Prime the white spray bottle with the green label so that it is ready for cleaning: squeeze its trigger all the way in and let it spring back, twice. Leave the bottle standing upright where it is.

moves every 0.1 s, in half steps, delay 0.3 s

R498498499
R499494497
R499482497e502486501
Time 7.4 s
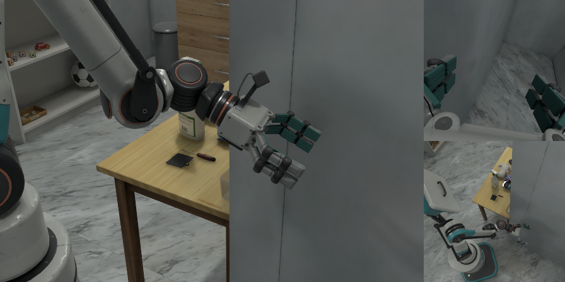C529 R538611435584542466464498407120e423499424

R497468498e503468502
R497456498e503458502
R499446497e492456494
R499448497e492458494
R497454498e497460498
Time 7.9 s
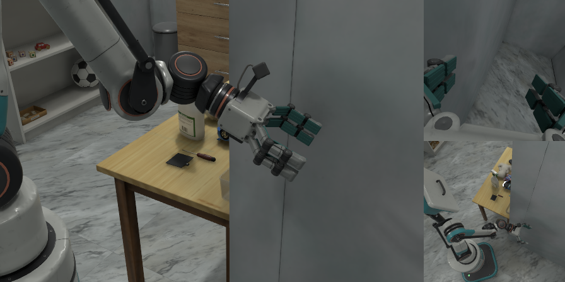C529 R538606435584542466464498407120e422496424

R498458499e502462501
R499458497e503462502
R499460497e506462502
R497460498e508462503
R497460498e503462502
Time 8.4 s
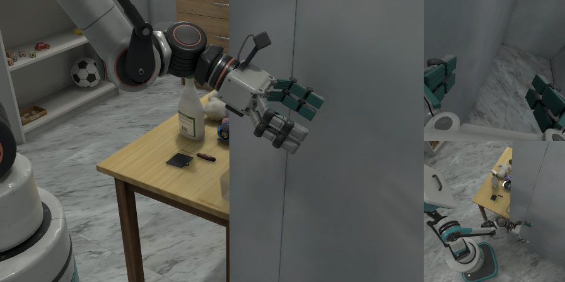C529 R538593435584542466464498407120e420484423

R498460496e505462503
R499464497e513462506
R498478499e519470511
R498492499
hold
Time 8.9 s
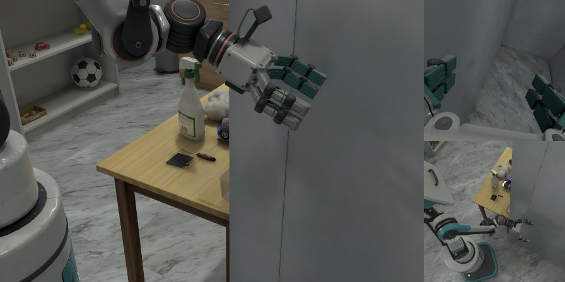C529 R538583435584542466464498407120e420473423

hold
hold
hold
R494508481505508503466
R487522462509516508500
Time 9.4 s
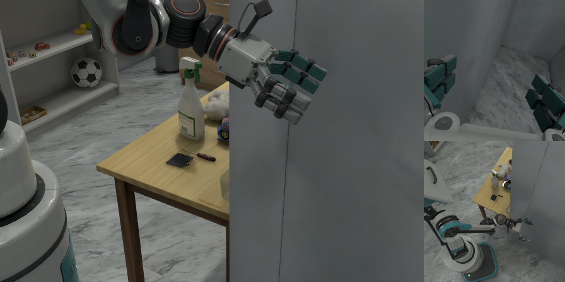C529 R538581435584542466463498407120e423469424

R482534449511522512500
R476542440511528512500
R472550442511532512500
R466552450509534511500
R458552466503534509500
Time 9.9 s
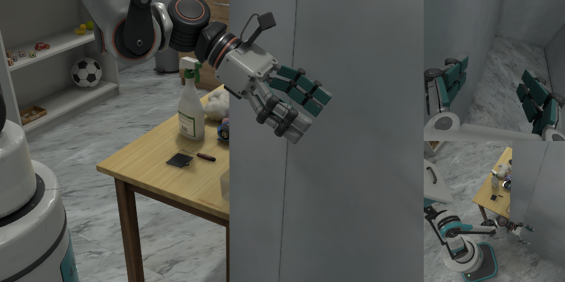C529 R535588426576550458451501413086e425470424

R451552483500534510500
R438548508498534511500
R426542529496532512500
R421534548499526516500
R423526559500518517500
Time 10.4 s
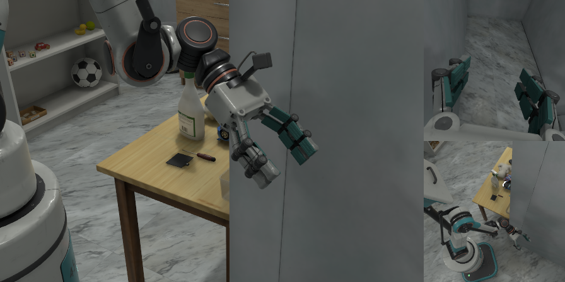C529 R524603417555558440427499432086e438474430

R426524565500510517500
R431524572502506518500
R436520575502502518500
R438518579503496517500
R440516583503490514500
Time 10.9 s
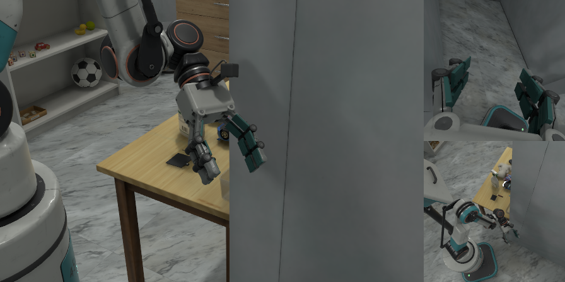C529 R504612433535563431417487446086e442479444

R445514583502484511500
R451512588503480507500
R456510591502476504500
R462508593502472501500
R467508594504468498500
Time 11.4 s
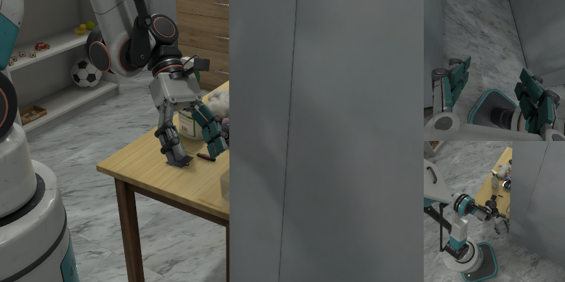C529 R488617456533568434424478439086e437481455

R474506594505466493500
R480502593503464492500
R485502592504464491500
R489500590504466491500
R491498586504466491500
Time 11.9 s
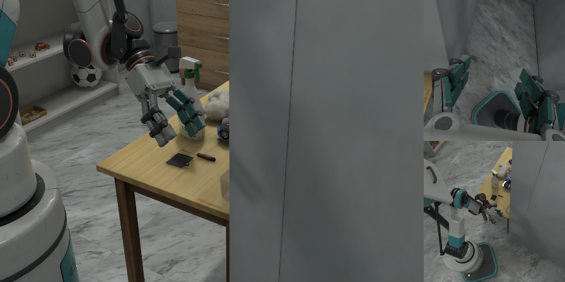C529 R479620482552567447444481419086e427484467

R492496585505464489500
R493494580506464492500
R494494579505464493500
R495494574507462493500
R493492573506462495500
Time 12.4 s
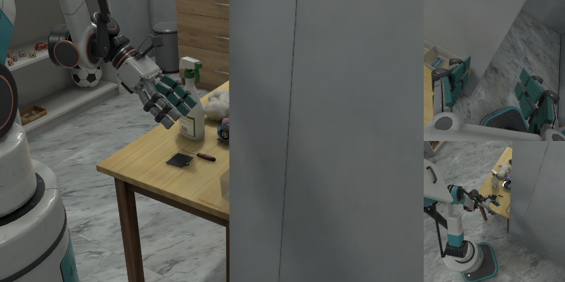C529 R477620506572563470471487405086e420488475

R492490568505464496500
R492490568507464497500
R492490565507462497500
R491488562507462497500
R491486562507462497500
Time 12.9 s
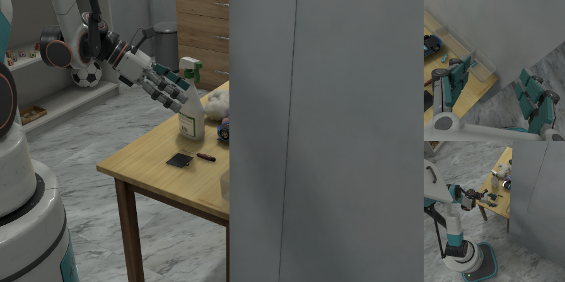C529 R476619527580560498504492400086e416488477

R490486561505462496500
R490486561505462496500
R488484560507464497500
R486480559508464496500
R486478559508464496500
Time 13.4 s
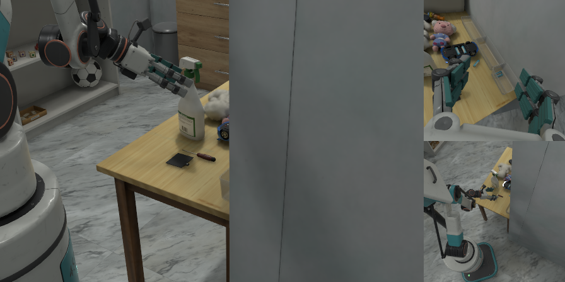C529 R475617544577558528537496407086e416488476

R487480554508466496500
R487480547509470494500
R489482541509474494500
R489484534508478496500
R492488519505486496500
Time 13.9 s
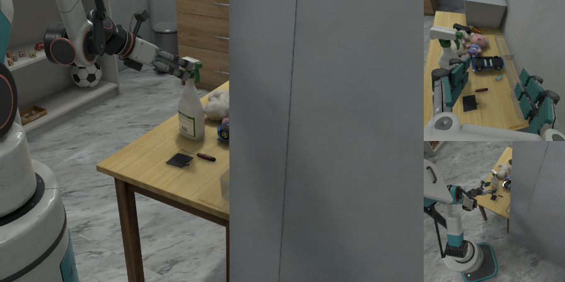C529 R472613560565553554564499423086e418487474

hold
R498496499
hold
hold
hold
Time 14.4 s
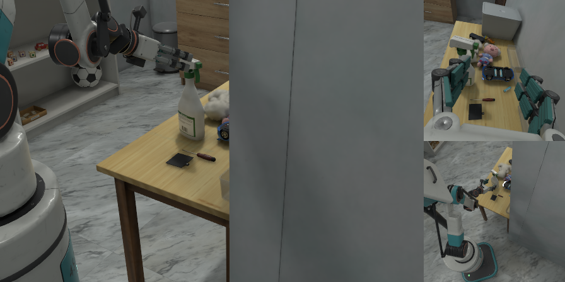C529 R471611566559548564574500432086e420487475

R498494496
R496494495
hold
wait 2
R490510515498502503500
R482526536497506505500
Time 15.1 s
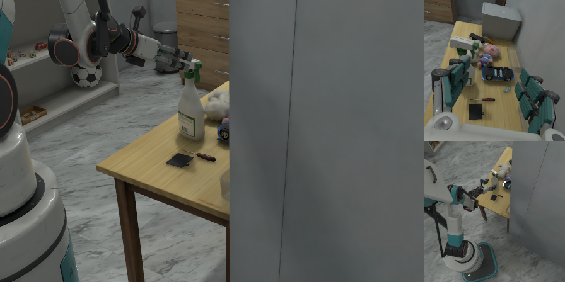C529 R470610566559548564574500432086e420487474

R475540553495508504500
R470548562495508504500
R467550565498508503500
R467548565499510502500
R472540558500508500500
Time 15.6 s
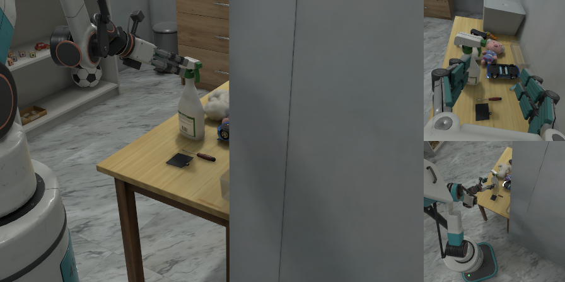C529 R466618576561552560570500429086e418492481

R476534549503506499500
R480526540504504498500
R484518530502504497500
R490508515
R496500502
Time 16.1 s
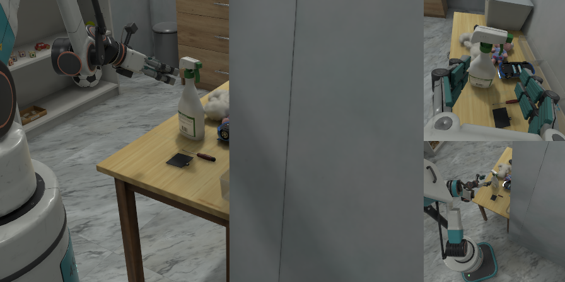C529 R459630592565552555565500424086e413506496

hold
hold
R518512513
R537526528
R550536540500498500500
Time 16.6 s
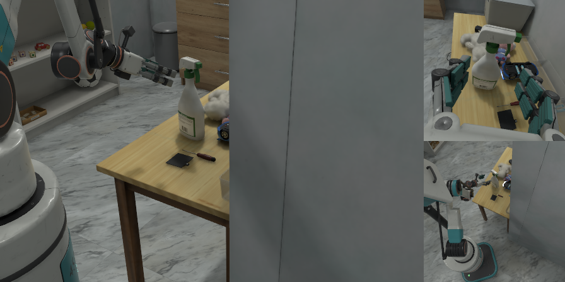C529 R458632596566551555564500423086e411511499

R552536541
R547532535
R536526529
R527518521
R520512516
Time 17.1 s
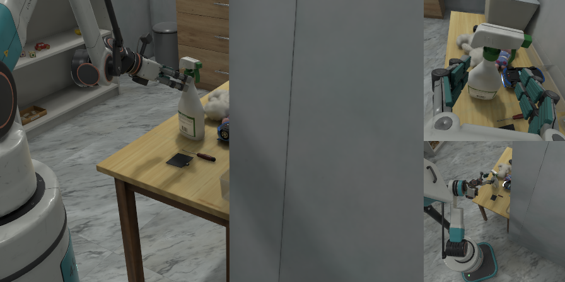C529 R469641605566551555564500423086e417520504

R516508511
R512506508
R505502503
hold
hold
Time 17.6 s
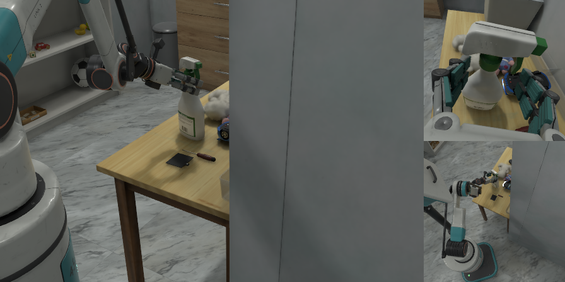C529 R477647611566551555564500423086e422528508

R498496496500500500460
R497496498500500500460
R498496499500500500460
hold
R499498497502500501468
R501498496500500500500
R499496497
